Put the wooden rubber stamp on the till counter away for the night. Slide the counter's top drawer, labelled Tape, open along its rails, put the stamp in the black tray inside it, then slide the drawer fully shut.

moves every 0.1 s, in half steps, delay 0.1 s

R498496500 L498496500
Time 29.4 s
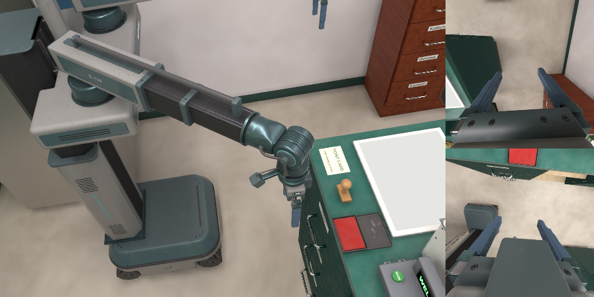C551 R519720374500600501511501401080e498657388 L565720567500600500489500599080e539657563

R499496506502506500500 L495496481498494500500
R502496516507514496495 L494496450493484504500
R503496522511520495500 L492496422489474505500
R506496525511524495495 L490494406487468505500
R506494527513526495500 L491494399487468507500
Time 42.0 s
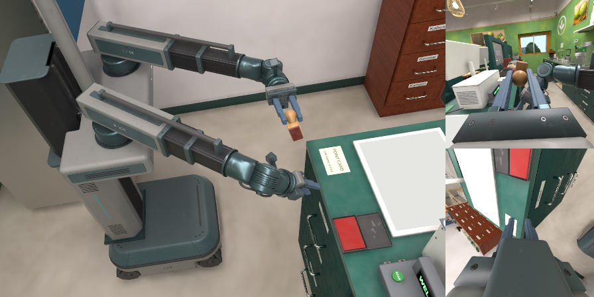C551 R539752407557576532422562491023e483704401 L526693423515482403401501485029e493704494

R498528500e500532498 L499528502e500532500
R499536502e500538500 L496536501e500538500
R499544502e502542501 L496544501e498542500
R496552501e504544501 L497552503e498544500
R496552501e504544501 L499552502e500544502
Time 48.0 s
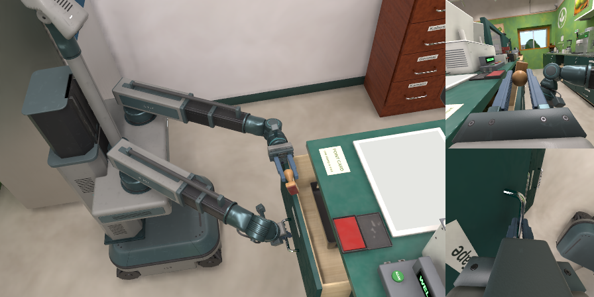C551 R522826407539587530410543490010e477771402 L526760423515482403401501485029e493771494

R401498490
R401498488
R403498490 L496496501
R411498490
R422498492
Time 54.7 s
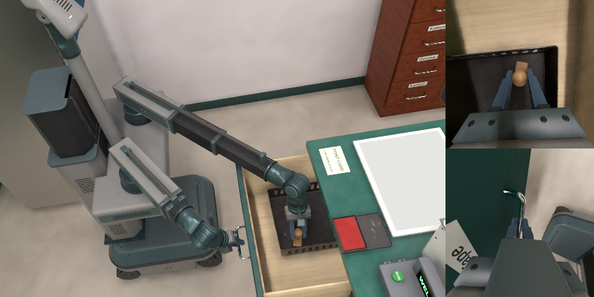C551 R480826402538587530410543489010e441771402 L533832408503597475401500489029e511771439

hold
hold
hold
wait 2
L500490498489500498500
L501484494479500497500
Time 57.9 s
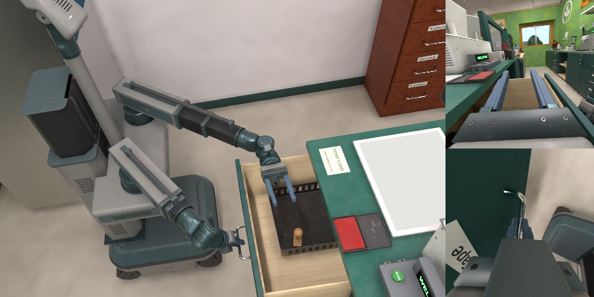C551 R481826402538587530410543489010e441771402 L520762404518486403402500481046e486771480

R572498510 L487474560489500496500
R587498512 L492482537
R597498512 L497492513
R600496514
R602496513 L500498500
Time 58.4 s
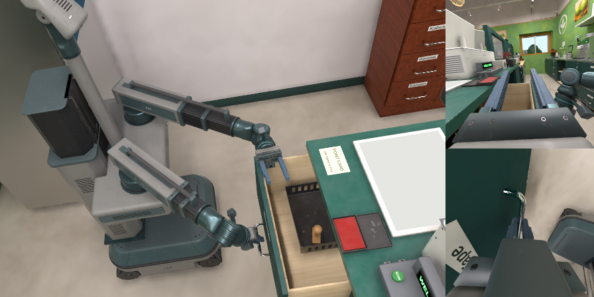C551 R500826404538587530410543490010e458771402 L516756419517476404402501482046e483771491

R600496514
R593496513
R581496512
R570496510
R560496509
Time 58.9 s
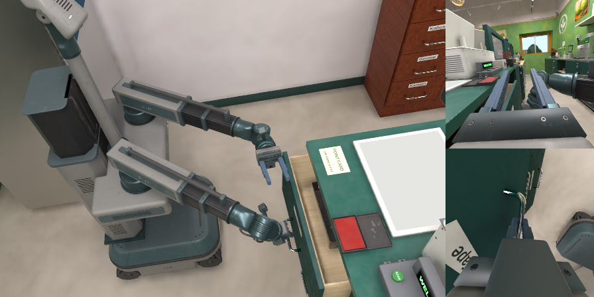C551 R525826407538588530410542489010e481771402 L517756419517477404402501482046e483771491

R549496507
R539496507
R530496505
R524496505
R517496504
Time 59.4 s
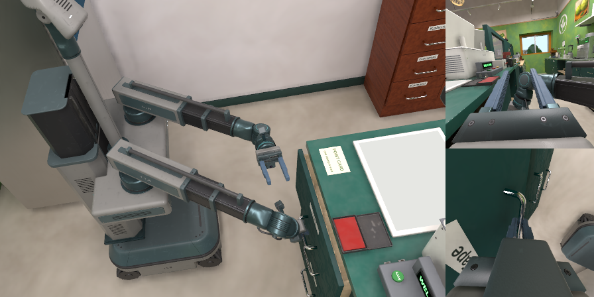C551 R537826409538588530410542489010e493771402 L517756419517477404402501482046e483771490

R513496503
R509496504
R507496503
R505496503
R503496503
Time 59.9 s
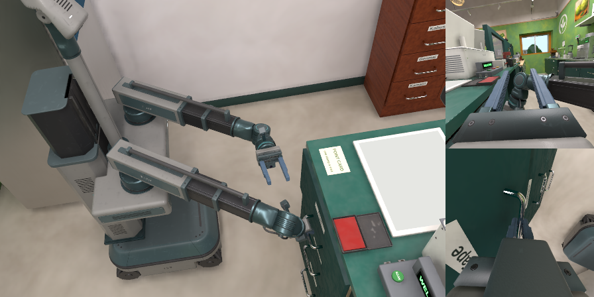C551 R541826409538588530410542489010e497771403 L517756419517477404402501482046e483771490

R502496501
R500496502 L499496502
R499496502
R497496503
R499496502500500500513
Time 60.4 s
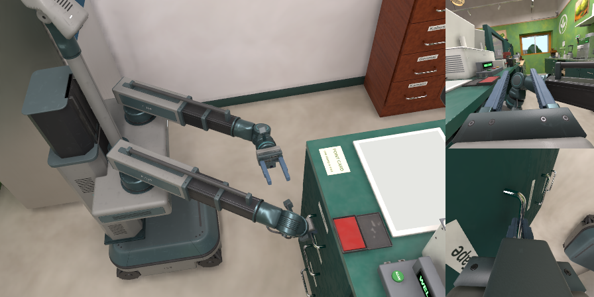C551 R544826409538587530410543489010e499771403 L517756419517476404402500482046e483771491

R500496502
R502496501
R502496501
hold
hold
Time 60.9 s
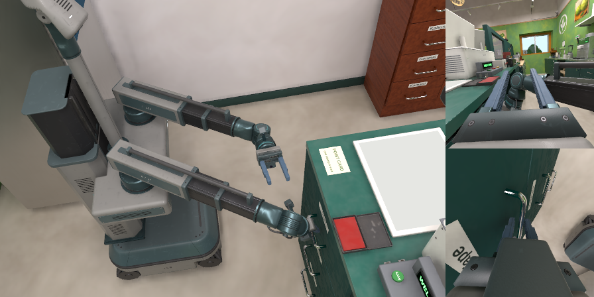C551 R545826409538587530410543489023e500771403 L517756419517476404402500482046e483771491

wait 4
R496490499501500494500
R493484497501500485500
R486474493503500477500
R477466489504500472500
R463462484503502470500
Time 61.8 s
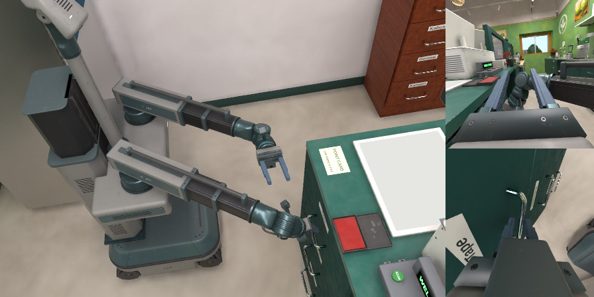C551 R544824409544585531413549490023e494771402 L517756419517476404402500482046e483771491

R451460483504502472522
R437472486504500481500
R427484488
R432492491501500496500
R445494494
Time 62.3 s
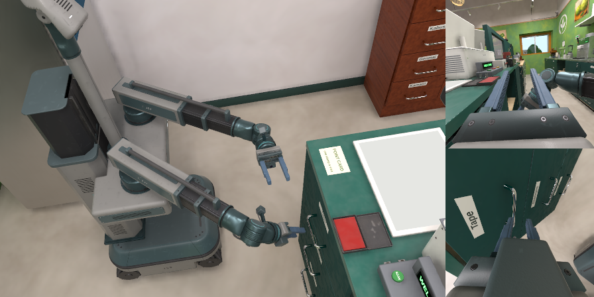C551 R530816405561572533426567492034e472771399 L517756419517476404402501482046e483771491

R469496497
R488498501
hold
hold
hold
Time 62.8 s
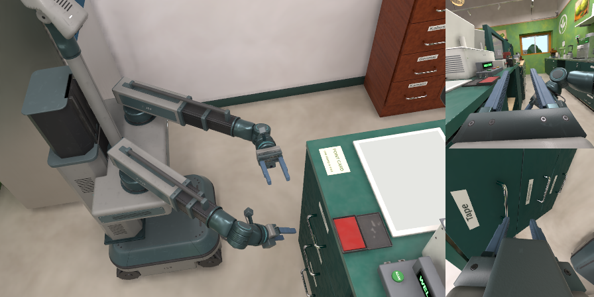C551 R522816404562571533427568492045e465771399 L517756419517476404402501482046e483771491

hold
hold
hold
hold
hold
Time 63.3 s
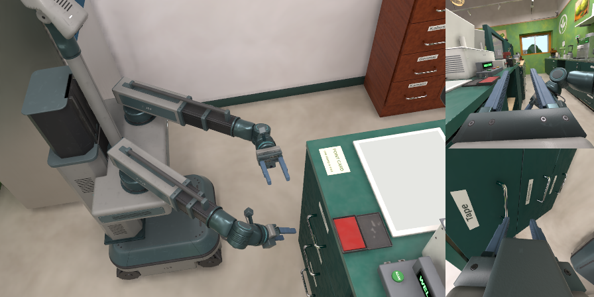C551 R522816404562571533427568492045e465771399 L517756419517476404402501482046e483771491

done
